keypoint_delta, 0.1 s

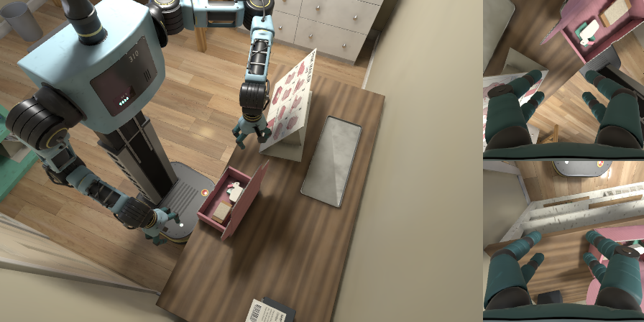R -258 984 249, 18 98 5, 51 -13 85, 61, tips 18 -38 131, 19 39 131, -19 38 131, -19 -39 131. L 38 822 517, 2 100 0, -95 2 -32, 59, tips 19 38 131, 19 -38 131, -19 -38 131, -19 38 131. Base. Camera 1113, 0 89 46, 100 0 0

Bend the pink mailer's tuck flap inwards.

R500500500502500503497501496t500499500i500500500m500500500r500500500 L467499461532506523529486459t499500500i500500500m500500500r500500500 B500500500
